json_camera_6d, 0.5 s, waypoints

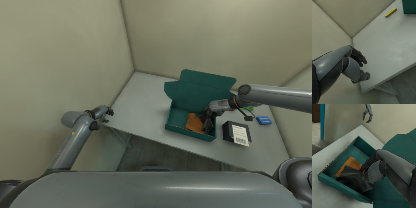R 322 72 624, 0 58 81, -95 -25 18, 0, tips 16 36 124, 24 52 125, 6 52 124, -14 43 56. L -303 85 667, 3 51 86, -28 83 -48, 30, tips 17 -24 124, 26 -70 124, 6 -70 124, -15 -70 121. Base. Head 0 54. Camera 684, 0 -58 -81
{"right": {"position": [0.322, 0.072, 0.624], "rotation": [-0.303, 0.774, -0.557, -0.953, -0.245, 0.178], "gripper": 0.000, "thumb": [0.016, 0.036, 0.124], "index": [0.024, 0.052, 0.125], "middle": [0.006, 0.052, 0.124], "ring": [-0.014, 0.043, 0.056]}, "left": {"position": [-0.303, 0.085, 0.667], "rotation": [0.958, 0.230, -0.171, -0.285, 0.830, -0.479], "gripper": 0.030, "thumb": [0.017, -0.024, 0.124], "index": [0.026, -0.070, 0.124], "middle": [0.006, -0.070, 0.124], "ring": [-0.015, -0.070, 0.121]}, "base": [0.000, 0.000, 0.000], "head": [0.001, 0.949]}

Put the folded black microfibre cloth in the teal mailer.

{"right": {"position": [0.270, 0.087, 0.673], "rotation": [-0.303, 0.774, -0.555, -0.953, -0.245, 0.178], "gripper": 0.000, "thumb": [0.018, 0.054, 0.117], "index": [0.023, 0.042, 0.121], "middle": [0.006, 0.044, 0.121], "ring": [-0.013, 0.042, 0.057]}, "left": {"position": [-0.302, 0.085, 0.667], "rotation": [0.958, 0.230, -0.171, -0.285, 0.830, -0.479], "gripper": 0.030, "thumb": [0.017, -0.025, 0.124], "index": [0.025, -0.069, 0.125], "middle": [0.006, -0.070, 0.124], "ring": [-0.014, -0.070, 0.121]}, "base": [0.000, 0.000, 0.000], "head": [0.001, 0.948]}
